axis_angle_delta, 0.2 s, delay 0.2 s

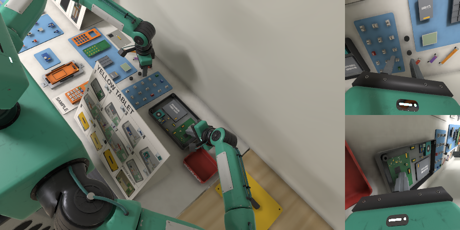R 540 -176 20, 0 65 -76, 0 76 65, 0. L 564 167 68, 0 0 -100, 41 91 0, 43. Base. Camera 113 -391 948, 40 30 -87, 74 -66 11

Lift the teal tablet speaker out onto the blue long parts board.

right position: -0.1 0.0 -1.3; rotation: -0.90 0.43 0.03 1.0
left position: -3.1 -9.4 -0.1; rotation: -0.03 0.00 1.00 11.6
base: 0.0 0.0 0.0
